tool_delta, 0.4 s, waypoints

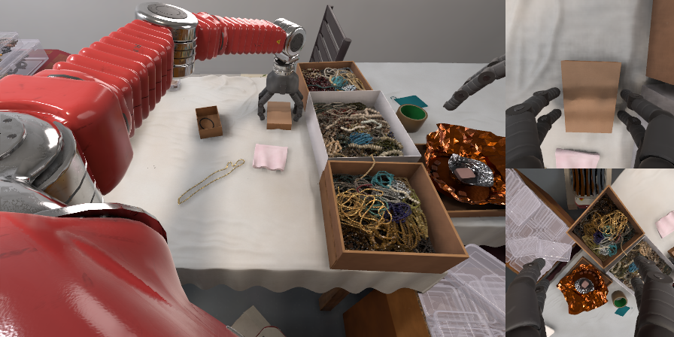R 357 224 274, 0 100 0, -70 0 72, 126, tips 18 -74 147, 18 74 147, -18 74 147, -18 -74 147. L 85 518 665, 0 100 0, 100 0 -5, 89, tips 18 53 146, 18 -52 147, -18 -53 147, -18 53 147. Camera 543, 0 77 64, 100 0 0

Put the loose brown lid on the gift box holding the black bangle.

R500500500 L500500501500500500501t500500500i500500500m500500500r500500500
